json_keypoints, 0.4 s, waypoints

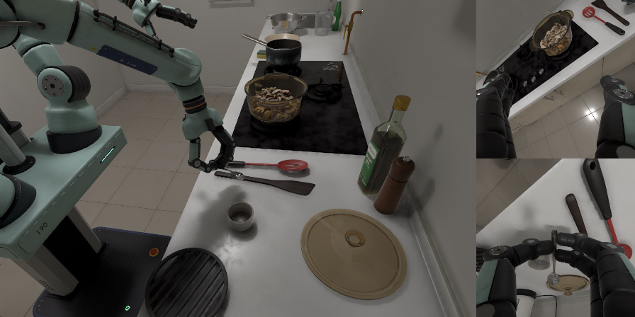R 611 62 78, 26 -18 -95, 60 80 1, 0, tips 0 -13 159, 15 9 160, -15 9 160. L 369 503 309, 74 0 -67, -37 -83 -41, 152, tips 0 92 177, 15 -91 178, -15 -91 178. Camera 807 -479 581, -18 74 -64, 98 19 -6
{"right": {"points": [579.3, 84.4, 191.5, 605.0, 54.4, 77.8, 617.0, 70.3, 78.1], "thumb": [0.0, -13.1, 158.6], "index": [15.2, 8.8, 160.4], "middle": [-15.2, 8.9, 160.4]}, "left": {"points": [280.5, 502.9, 389.9, 337.5, 431.0, 274.1, 401.2, 574.8, 344.3], "thumb": [0.0, 92.0, 176.6], "index": [15.2, -90.6, 178.0], "middle": [-15.2, -90.6, 178.0]}}

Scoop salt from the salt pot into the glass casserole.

{"right": {"points": [550.1, 161.3, 224.7, 580.1, 137.9, 110.5, 589.2, 155.7, 111.0], "thumb": [0.0, -9.3, 155.4], "index": [15.2, 6.9, 159.6], "middle": [-15.2, 7.4, 159.6]}, "left": {"points": [280.5, 503.2, 389.7, 337.4, 431.3, 274.0, 401.2, 575.1, 344.2]}}
